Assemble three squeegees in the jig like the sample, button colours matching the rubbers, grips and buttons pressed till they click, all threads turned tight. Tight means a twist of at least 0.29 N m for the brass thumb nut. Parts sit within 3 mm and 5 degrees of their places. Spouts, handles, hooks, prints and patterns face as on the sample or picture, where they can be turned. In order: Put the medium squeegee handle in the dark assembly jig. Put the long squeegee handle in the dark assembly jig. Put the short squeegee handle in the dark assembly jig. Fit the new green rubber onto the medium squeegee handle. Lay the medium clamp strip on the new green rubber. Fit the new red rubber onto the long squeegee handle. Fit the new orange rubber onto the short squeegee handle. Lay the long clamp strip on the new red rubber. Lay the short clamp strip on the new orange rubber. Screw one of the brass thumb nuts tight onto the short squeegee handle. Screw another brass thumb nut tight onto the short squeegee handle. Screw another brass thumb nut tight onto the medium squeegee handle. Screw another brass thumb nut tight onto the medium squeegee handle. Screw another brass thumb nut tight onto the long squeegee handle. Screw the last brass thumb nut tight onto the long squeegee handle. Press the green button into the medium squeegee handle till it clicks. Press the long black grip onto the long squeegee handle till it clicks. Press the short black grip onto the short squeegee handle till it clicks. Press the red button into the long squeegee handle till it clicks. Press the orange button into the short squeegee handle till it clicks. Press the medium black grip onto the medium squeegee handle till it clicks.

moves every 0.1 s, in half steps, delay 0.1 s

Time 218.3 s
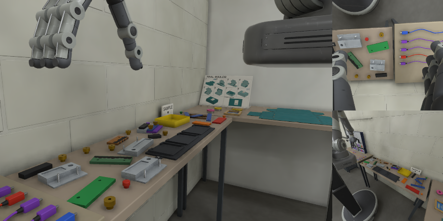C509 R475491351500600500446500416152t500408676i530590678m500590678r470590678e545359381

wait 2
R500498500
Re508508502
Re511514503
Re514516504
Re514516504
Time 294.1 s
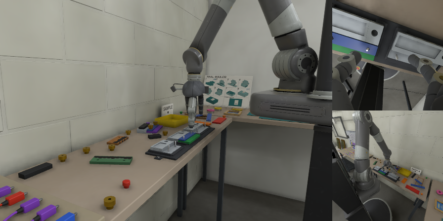C509 R533550499500600501519499598093t500435676i530624657m500552678r470625657e581400466

R542502617503456498500t500510500m500488500
R542502617503456498500t500509500m500488500
R540502618503456498500t500509500m500488500
R540500618503456498500t500512500m500495500
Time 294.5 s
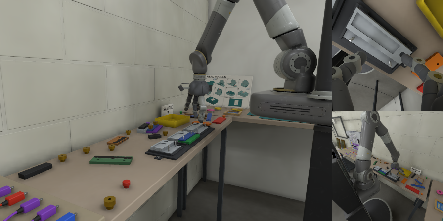C509 R543550528500600503481497598065t500447676i530624657m500536678r470625657e582401480

R540500618503454498500t500512500m500495500
R542502617505454497500t500512500m500497500
R542502617505456497500t500512500
R540500618503456498500t500502500m500496499
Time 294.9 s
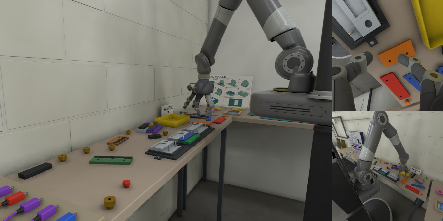C509 R552550554500600506448495585046t500460676i530624657m500530678r470625657e583404494

R540500618503456498500t500510497i500496504m500482494r500495504
R540502618505456497500t500505500i500501500m500500501r500501500
R539502616505456497500m500505501r500501499
R540502618503456498500m500509503
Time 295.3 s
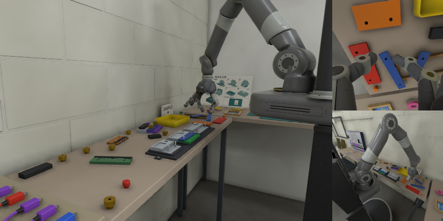C509 R561551580500600508422495563031t500468675i530624658m500522677r470623658e586409510

R542502617502456496500
R539502609504458495500t500501500
R532504597505462497500
R525510576503472498500
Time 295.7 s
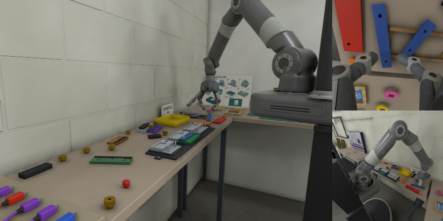C509 R570551605500600509406497534036t500469676i530624658m500528678r470625657e592417526

R518516552502482499500
R507520524503490501500
R501520506
R502512499
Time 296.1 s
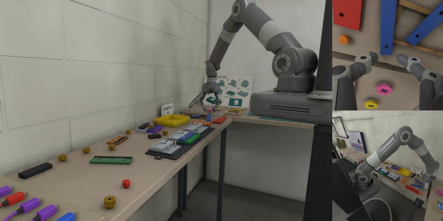C509 R573555615499599510402497522036t500469676i530624658m500528678r470625657e595423534

hold
hold
hold
R499512498
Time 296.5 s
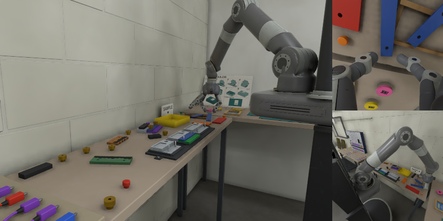C509 R574556615499599511402497522036t500469676i530624658m500528678r470625657e595424535

R500522496500502500500
R500528496
R502524499
R502516499
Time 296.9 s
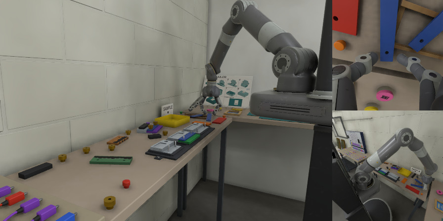C509 R573560614499599511403497523036t500469676i530624658m500528678r470625657e594425536

hold
hold
hold
Rt500508500m500491500
Rt500512500m500487500
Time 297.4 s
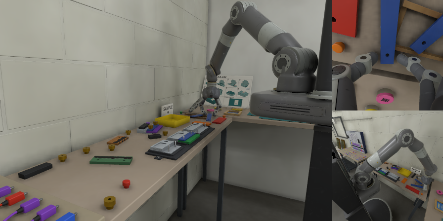C509 R574562614499599511403497523036t500469676i530624658m500528678r470625657e594426537

Rt500512500
Rt500503499m500494498r500499501
Rt500508496i500497502m500484492r500495504
Rt500514493i500493506m500474487r500493506
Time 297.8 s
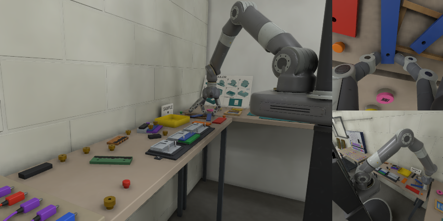C509 R574562614499599511403497523023t500475677i530624658m500522679r470624657e594426537

Rt500516493i500491507m500474488r500492506
Rt500518493i500493505r500492506
Ri500495504r500492506
Rt500517494i500498501r500492505
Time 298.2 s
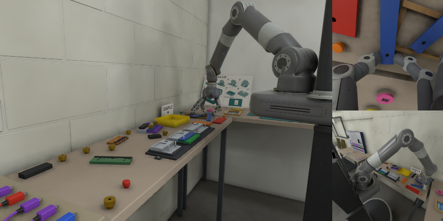C509 R574562614499599511403497523021t500476675i530611668m500520678r470616664e594426537

R500498500499500498500r500492505
R500496500496500500500i500499500r500492505
R499494503492500502500i500495503r500492504
R502494503488500503500i500493504r500492504
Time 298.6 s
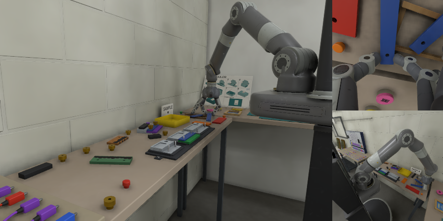C509 R574562614500600509403498523021t500476675i530608670m500520678r470606670e594427537

R501494502488500503500r500493504
R499494503489500504500
R499492503489500504500i500497502r500495503
R501492502488500503500
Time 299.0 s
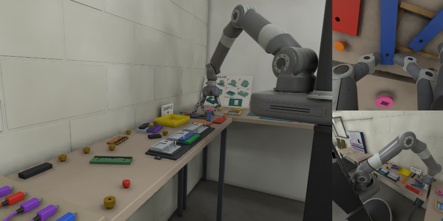C509 R574560615497600499403497523021t500476675i530601674m500520678r470597675e597429540

R500494500488500503500
R500494500489500502500i500500499
R501496502494500501500
R501498502497500502500i500500499
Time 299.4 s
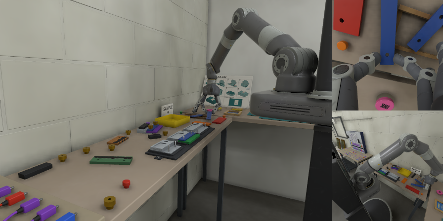C509 R574559615496600491403498523021t500476675i530599675m500520678r470595676e598432543

Ri500496502
hold
hold
R500500500498508501500
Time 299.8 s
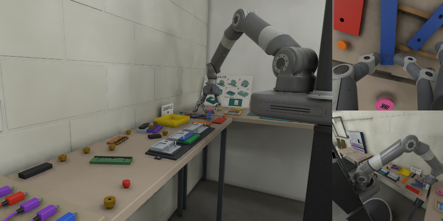C509 R574559615495599491403497523021t500476675i530596676m500520678r470595676e599433544

R498500501498516501500
R499500503497524502500
R499498503495530503500e492506502
R500498504492532502500
